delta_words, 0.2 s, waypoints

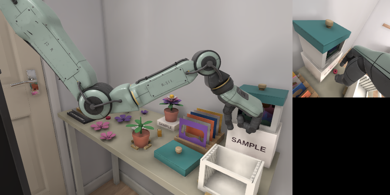R 312 275 525, 11 96 25, 89 2 -45, 21, tips 19 28 149, 20 84 150, 8 52 90, -13 49 80. Base. Camera 419, 0 30 95, 100 1 0

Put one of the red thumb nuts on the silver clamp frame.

R right 27 down 43 near 16 cw 3 tipright 1 close 1t500500499i500500500m499500500r500500501 B500500500
